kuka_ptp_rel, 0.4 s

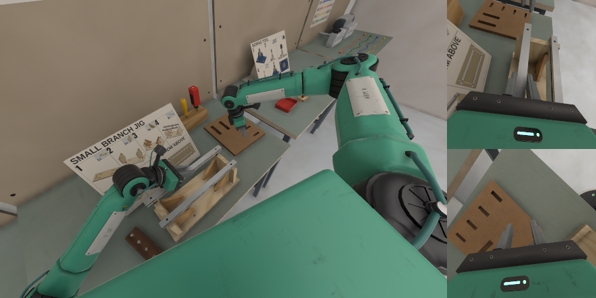R joints 94 49 -114 98 82 -87 -19, 567 -358 129, -11 -32 -94, -94 35 0, 38. L joints 26 25 -47 126 -132 70 -5, 449 -40 161, 23 -73 -64, -94 -33 3, 20. Torso joints 674. Base. Camera 123 -34 677, 55 -27 -79, -43 -90 0

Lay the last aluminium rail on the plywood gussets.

R: PTP_REL {A1 0.02, A2 0.04, A3 0.00, A4 0.07, A5 -0.01, A6 -0.01, A7 0.04}
L: PTP_REL {A1 -0.50, A2 -0.40, A3 2.72, A4 -3.96, A5 10.42, A6 -0.01, A7 1.33}
L: GRIP(0.0)
